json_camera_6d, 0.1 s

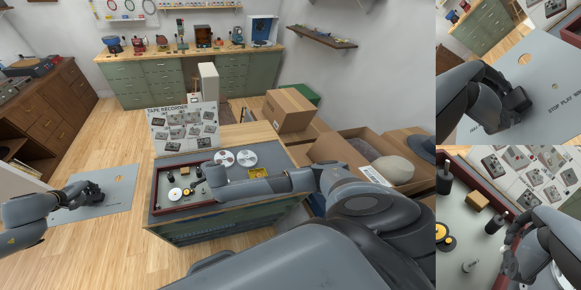R -53 162 721, -1 67 75, -29 -72 64, 2, tips 17 32 108, 25 56 109, 6 45 64, -13 42 57. L -516 220 602, 0 67 75, 19 73 -65, 29, tips 17 -24 123, 26 -69 125, 6 -69 124, -15 -69 121. Base. Head -19 49. Camera 752, 0 -66 -75
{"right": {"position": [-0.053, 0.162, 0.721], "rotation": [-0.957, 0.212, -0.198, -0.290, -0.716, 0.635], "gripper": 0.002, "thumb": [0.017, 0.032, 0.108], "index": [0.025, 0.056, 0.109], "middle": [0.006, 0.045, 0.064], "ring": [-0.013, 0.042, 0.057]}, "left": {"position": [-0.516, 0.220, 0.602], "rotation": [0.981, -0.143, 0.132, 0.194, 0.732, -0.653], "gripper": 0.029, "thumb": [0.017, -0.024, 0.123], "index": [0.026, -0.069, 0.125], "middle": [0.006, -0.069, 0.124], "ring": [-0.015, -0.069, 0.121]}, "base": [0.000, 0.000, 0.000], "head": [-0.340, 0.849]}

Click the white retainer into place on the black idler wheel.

{"right": {"position": [-0.098, 0.176, 0.706], "rotation": [-0.957, 0.212, -0.199, -0.291, -0.717, 0.634], "gripper": 0.000, "thumb": [0.019, 0.041, 0.104], "index": [0.025, 0.048, 0.105], "middle": [0.006, 0.045, 0.063], "ring": [-0.013, 0.041, 0.058]}, "left": {"position": [-0.516, 0.218, 0.600], "rotation": [0.981, -0.142, 0.133, 0.194, 0.737, -0.648], "gripper": 0.014, "thumb": [0.024, -0.073, 0.098], "index": [0.022, -0.037, 0.112], "middle": [0.006, -0.051, 0.117], "ring": [-0.017, -0.063, 0.119]}, "base": [0.000, 0.000, 0.000], "head": [-0.339, 0.849]}
